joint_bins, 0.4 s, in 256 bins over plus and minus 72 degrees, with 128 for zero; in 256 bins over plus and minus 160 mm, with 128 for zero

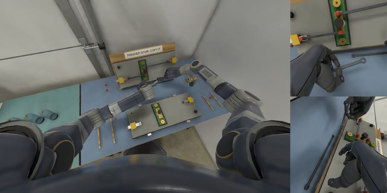R joints 39 63 -86 48 118 -54 -130, 638 -181 80, 57 14 -81, -25 97 -1, 49, tips 15 3 125, 15 91 125, 6 44 74, -10 40 66, -21 39 60. L joints 9 35 -72 83 -8 -80 108, 522 -18 69, 22 -32 -92, -81 -59 0, 0, tips 17 -36 106, 19 -55 108, 6 -44 68, -10 -42 60, -22 -41 54. Torso joints 698. Base. Head 0 60. Camera 101 5 692, 50 0 -87, 0 -100 0

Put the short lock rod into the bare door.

127 128 128 127 128 128 128 130 128 128 128 128 128 128 128 128 128 128 128 128 128 128 128 128 128 128 128 128 129 128 0 128 128 128 128 128 128 128 128 128 128 128 128 128 128 128 128 122 140 134 128 128
